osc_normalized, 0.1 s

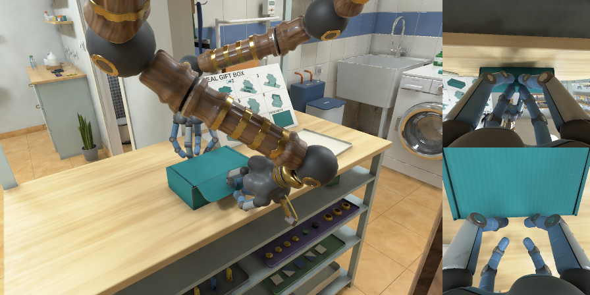R 715 -76 925, -15 13 -98, 67 74 0, 54, tips 0 -36 179, 35 1 179, 0 37 179, -37 0 179. L 463 -79 921, 81 4 -59, -45 68 -58, 17, tips 0 20 179, 20 1 179, 0 -17 177, -20 1 178. Base. Camera -68 329 1377, 75 -49 -44, -57 -82 -4

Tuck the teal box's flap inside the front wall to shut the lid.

[-0.006, -0.001, -0.004, 0.000, 0.000, 0.000, 0.37, 0.000, 0.000, 0.000, 0.012, -0.016, 0.005, 0.000, 0.000, 0.000, 0.000, 0.000, 0.000, 0.010, -0.004, 0.021, 0.000, 0.000, 0.000, 0.79, 0.000, 0.000, 0.000, 0.000, 0.000, 0.000, 0.000, 0.000, 0.000, 0.000, 0.000, 0.000, 0.000, 0.000, 0.000]
